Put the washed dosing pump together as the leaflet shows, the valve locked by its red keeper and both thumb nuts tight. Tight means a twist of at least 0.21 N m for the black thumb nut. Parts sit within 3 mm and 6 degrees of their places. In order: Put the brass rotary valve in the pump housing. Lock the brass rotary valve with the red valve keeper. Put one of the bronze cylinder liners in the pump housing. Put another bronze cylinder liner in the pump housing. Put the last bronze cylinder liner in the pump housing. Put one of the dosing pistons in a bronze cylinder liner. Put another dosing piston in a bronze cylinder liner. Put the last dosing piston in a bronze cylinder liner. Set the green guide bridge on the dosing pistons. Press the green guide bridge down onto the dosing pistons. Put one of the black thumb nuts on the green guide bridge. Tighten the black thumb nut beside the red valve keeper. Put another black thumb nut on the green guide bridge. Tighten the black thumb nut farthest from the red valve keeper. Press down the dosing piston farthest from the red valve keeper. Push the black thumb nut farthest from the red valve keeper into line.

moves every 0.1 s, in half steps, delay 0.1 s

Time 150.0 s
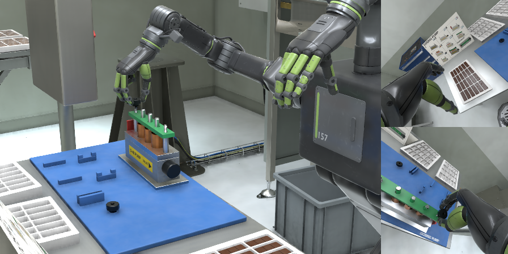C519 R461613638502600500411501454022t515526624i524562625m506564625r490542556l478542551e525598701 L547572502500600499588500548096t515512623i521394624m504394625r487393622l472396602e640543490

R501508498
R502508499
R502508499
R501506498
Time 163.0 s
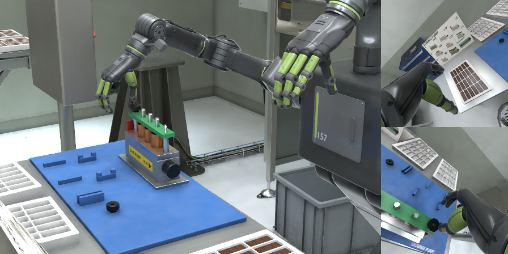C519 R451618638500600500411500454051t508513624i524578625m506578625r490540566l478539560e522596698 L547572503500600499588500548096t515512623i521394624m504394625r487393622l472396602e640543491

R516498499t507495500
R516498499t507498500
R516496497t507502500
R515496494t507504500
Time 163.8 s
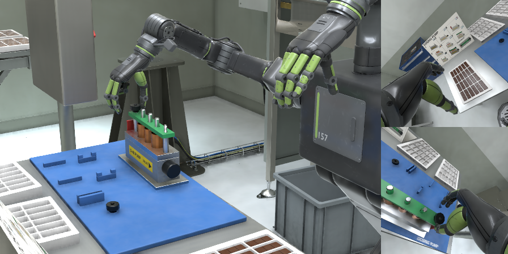C519 R456618638500600500411500453055t516509624i524578625m506578625r490540566l478539560e524598700 L547572503500600499588500548096t515512623i521394624m504394625r487393622l472396602e640543490

R504498486t503509500
R501498483t502509500
R499498482t502509500
R495498483t501510499
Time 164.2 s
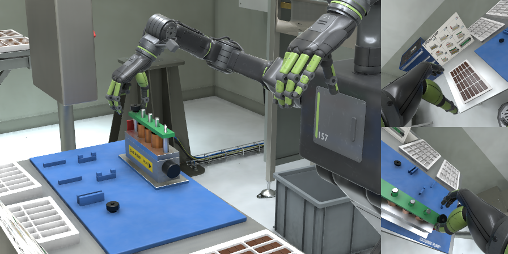C519 R458618635500600500411500454052t517511625i524578625m506578625r490540566l478539560e523598700 L547572502500600499588500548096t515512623i521394624m504394625r487393622l472396602e640543490

R492498486t500510499
R490498486t499510499
R488498489t497509499
R487498491t496507499
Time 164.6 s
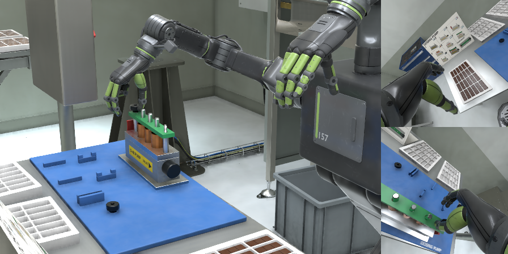C519 R456618632500600500411500454046t519517625i524578625m506578625r490540566l478539560e522596698 L547572502500600499588500548096t515512623i521394624m504394625r487393622l472396602e640543491

R486500494t495504499
R488500495t495503499
Rt495500500
R498498501t496497500
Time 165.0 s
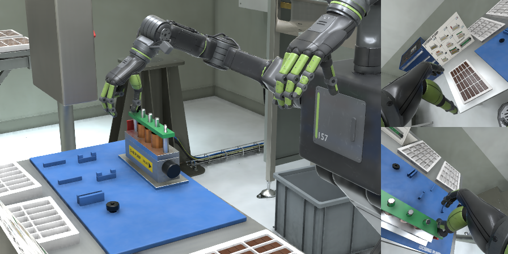C519 R454618631500600500411500454041t516522624i524578625m506578625r490540566l478539560e520595697 L547572502500600499588500548096t515512623i521394624m504394625r487393622l472396602e640543491

Rt496496500
Rt496495500
R499498502t495494500
R492498502t495493501
R488498503t495493501
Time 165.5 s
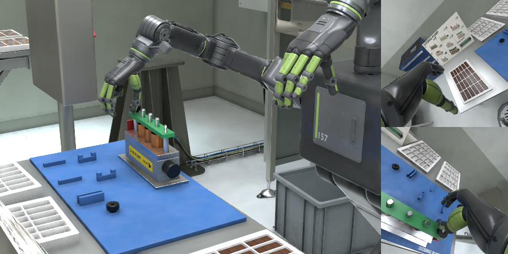C519 R453618631500600500411500454043t516520624i524578625m506578625r490540566l478539560e520594697 L547572502500600499588500548096t515512623i521394624m504394625r487393622l472396602e640543491

R487498506t494494500
R488500510t494495500
R489500512
R492500515t493495500
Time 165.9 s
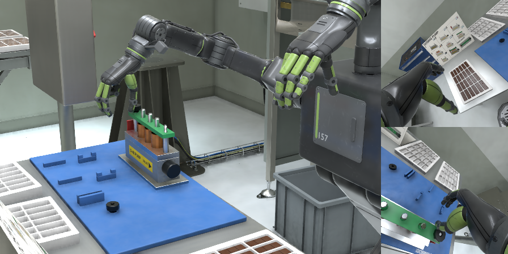C519 R450618631500600500411500454047t517517625i524578625m506578625r490540566l478539560e519594696 L547572502500600499588500548096t515512623i521394624m504394625r487393622l472396602e640543491

R496500516
R499500517t493493499
R501500516
R505502517t495491499
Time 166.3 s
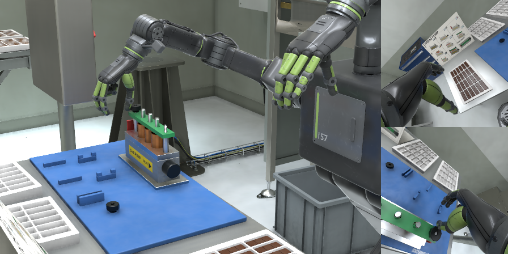C519 R449618634500600500411500454045t513519624i524578625m506578625r490540566l478539560e519594696 L547572502500600499588500548096t515512623i521394624m504394625r487393622l472396602e640543491

R509502516t498490500
R511500516
R514500513t502490501
R517498508t504491501
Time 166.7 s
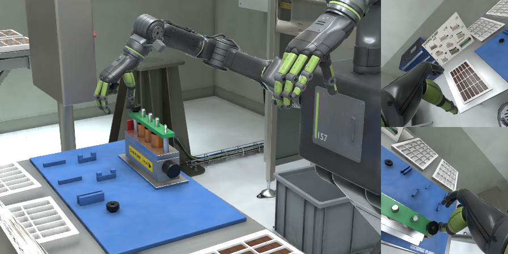C519 R449618637500600500411500454048t508515624i524578625m506578625r490540566l478539560e521595698 L547572502500600499588500548096t515512623i521394624m504394625r487393622l472396602e640543491

R518498505t506493501
R518498503t507496500
R518498503t508498500
R518498499t508500500
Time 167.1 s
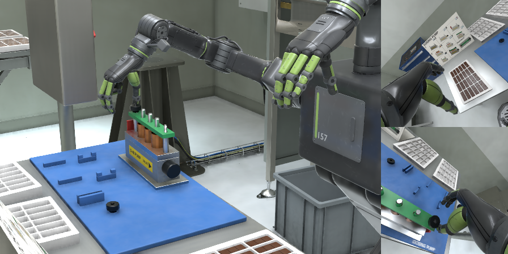C519 R452618639500600500411500454054t510510624i524578625m506578625r490540566l478539560e523597699 L547572502500600499588500548096t515512623i521394624m504394625r487393622l472396602e640543490

R517498495t508501500
R517496493t507503501
R514496492t507504501
R513498488t506505500
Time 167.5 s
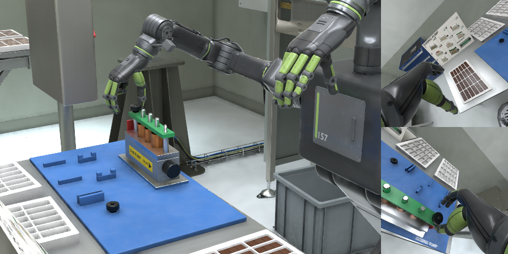C519 R455618639500600500411500454054t515509624i524578625m506578625r490540566l478539560e524599700 L547572502500600499588500548096t515512623i521394624m504394625r487393622l472396602e640543490

R511498487t505506500
R508498485t504507500
R506498484t503507500
R501498483t502508500
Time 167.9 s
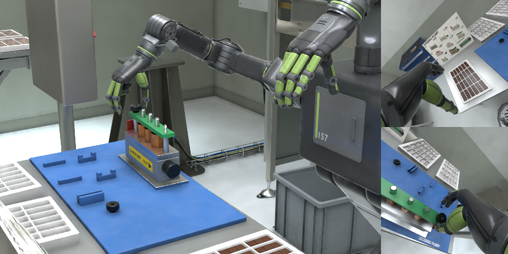C519 R458618637500600500411500454052t518511625i524578625m506578625r490540566l478539560e524599700 L547572502500600499588500548096t515512623i521394624m504394625r487393622l472396602e640543490

R497498484
R496498485t500508499
R493498483t499508499
R489498484t498508499
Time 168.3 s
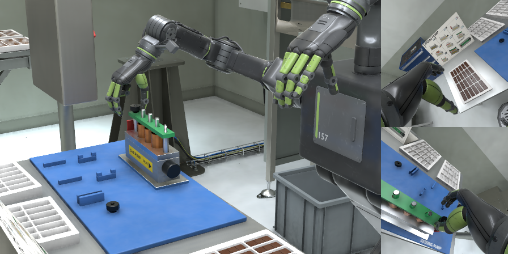C519 R457618634500600500411500454049t519514625i524578625m506578625r490540566l478539560e523597699 L547572502500600499588500548096t515512623i521394624m504394625r487393622l472396602e640543491

R488498487t497507499
R487498491t496506499
R486500494
R484500496t495502500
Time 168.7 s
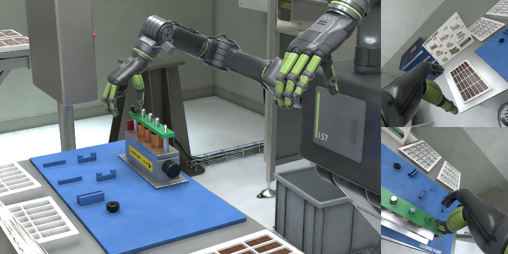C519 R455618631500600500411500454043t519520624i524578625m506578625r490540566l478539560e521596698 L547572502500600499588500548096t515512623i521394624m504394625r487393622l472396602e640543491

R485498500t495500500
R488498501t495498500
R488500503t495497500
R491500505t496495500e502490499
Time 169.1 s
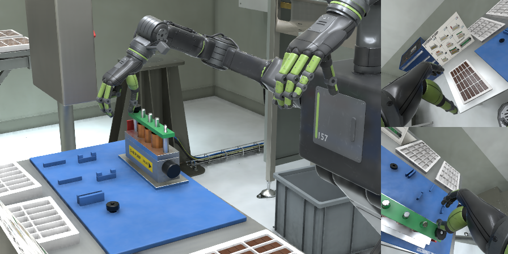C519 R452618631500600500411500454042t515521624i524578625m506578625r490540566l478539560e519594696 L547572502500600499588500548096t515512623i521394624m504394625r487393622l472396602e640543491

R492498509t497495501e502494501
R493498510t496494501
R496500514t497493501
R498500515t497493500
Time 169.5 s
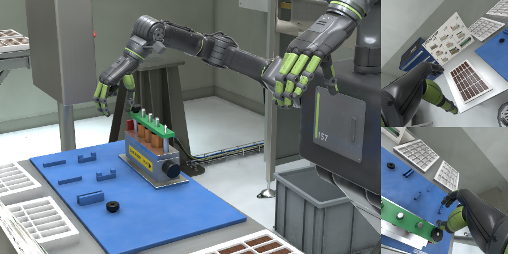C519 R449618632500600500411500454044t515519624i524578625m506578625r490540566l478539560e519593696 L547572502500600499588500548096t515512623i521394624m504394625r487393622l472396602e640543490

R502500516t497492500
R506500515t497491500
R508500514t498490500
R512500513t499489500
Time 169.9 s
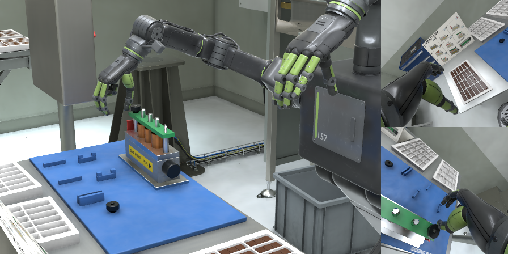C519 R449618635500600500411500454043t513520624i524578625m506578625r490540566l478539560e520594697 L547572502500600499588500548096t515512623i521394624m504394625r487393622l472396602e640543490

R516500512t501488500
R517498510t503488500
R521498507t505489500
R520498503t506492500
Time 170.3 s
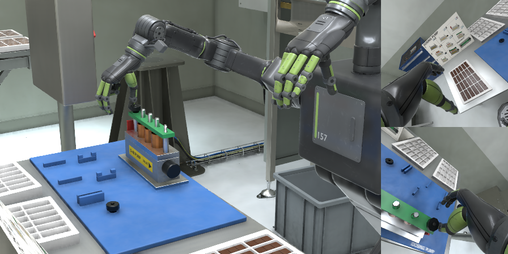C519 R451619639500600500411500454050t510513624i524578625m506578625r490540566l478539560e522596699 L547572502500600499588500548096t515512623i521394624m504394625r487393622l472396602e640543490

R518496499t507496500
R518496497t507499501
R519496494t506501501
R517496493t506503501
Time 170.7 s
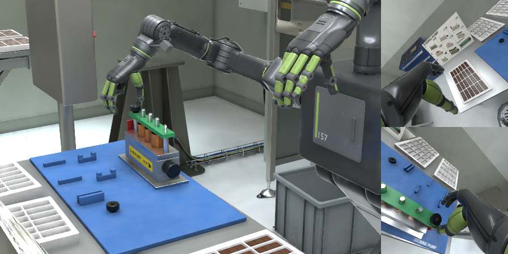C519 R454619639500600500411500454056t513508624i524578625m506578625r490540566l478539560e524598700 L547572502500600499588500548096t515512623i521394624m504394625r487393622l472396602e640543490

R514496492t505505500
R517496493t503507500
R520498496t502507500
R521498500t501507500
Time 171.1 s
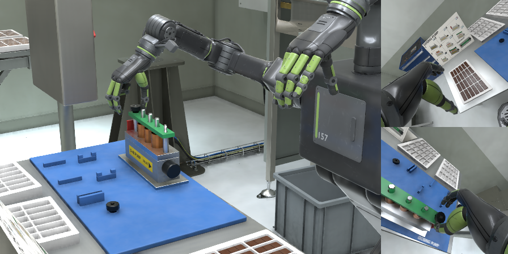C519 R457618638500600500411500454052t518511625i524578625m506578625r490540566l478539560e525599701 L547572502500600499588500548096t515512623i521394624m504394625r487393622l472396602e640543490

R520498505t498504500
R514498504t497501500
hold
Rt498499500
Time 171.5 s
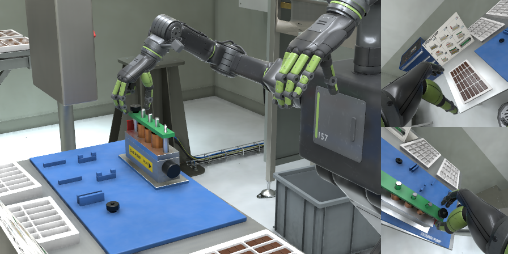C519 R461618639500600500411500454047t516516625i524578625m506578625r490540566l478539560e526601702 L547572502500600499588500548096t515512623i521394624m504394625r487393622l472396602e640543491

hold
hold
R501494498
R501492498
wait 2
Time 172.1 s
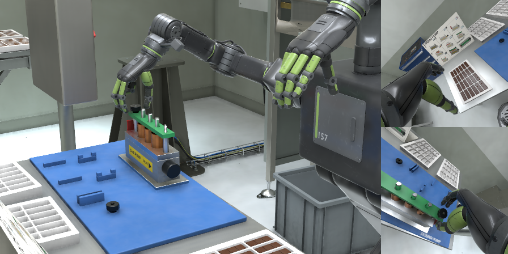C519 R461618639500600500411500454048t515516625i524578625m506578625r490540566l478539560e526601702 L547572502500600499588500548096t515512623i521394624m504394625r487393622l472396602e640543490

R501498498
hold
Rt500505500i500495500m500495500
hold
Rt500505500i500495500
Rt500505500i500495500m500495500
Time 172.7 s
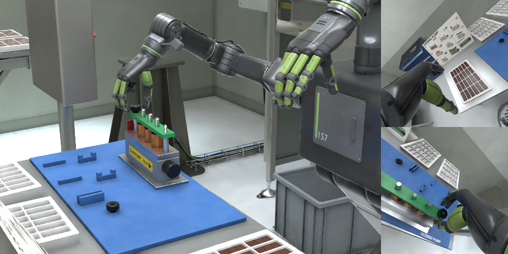C519 R461618639500600500411500454040t515519625i524574625m506574625r490540566l478539560e526601702 L547572502500600499588500548096t515512623i521394624m504394625r487393622l472396602e640543491

Rt500504500i500495500
Rt500504500i500495500m500496500
Rt500505500i500495500m500495500
Rt500505500i500495500
